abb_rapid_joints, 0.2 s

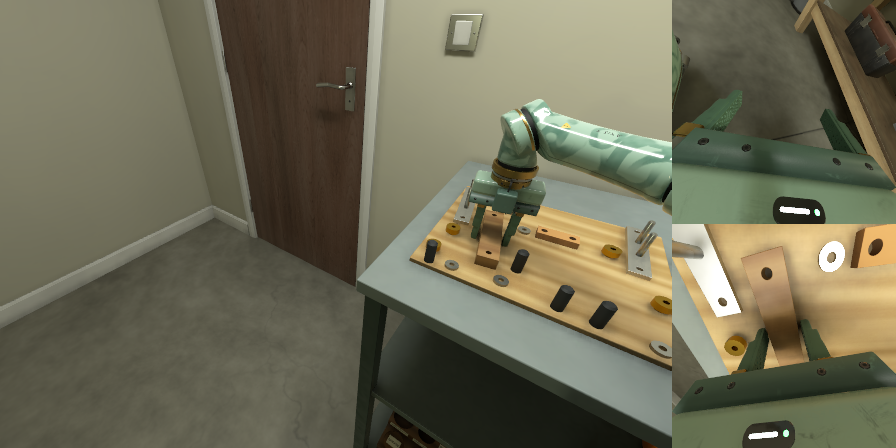R joints 112 52 -96 65 -121 110 18, 621 -437 874, 0 0 -100, -66 -75 0, 46. L joints -1 26 -47 36 78 -78 46, -113 357 383, -86 -8 -51, -27 91 31, 110. Torso joints 184. Base. Head -14 34. Camera 225 -22 1233, 80 -20 -56, -25 -97 0
T_ROB_R: MoveAbsJ [112.1,52.2,-96.3,64.8,-121.4,109.6,18.3], vmax, fine, tool0;
T_ROB_R: g_MoveTo 45.7;
T_ROB_L: MoveAbsJ [-1.5,26.2,-46.8,36.4,78.1,-77.5,45.7], vmax, fine, tool0;
T_ROB_L: g_MoveTo 110.0;
Set_torso [183.8];
Set_base [0.0,0.0,0.0];
Set_head [-14.2,34.3];

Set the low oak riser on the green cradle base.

T_ROB_R: MoveAbsJ [112.2,52.1,-96.3,64.6,-121.4,109.7,18.2], vmax, fine, tool0;
T_ROB_R: g_MoveTo 5.7;
Set_base [-0.1,0.1,0.0];
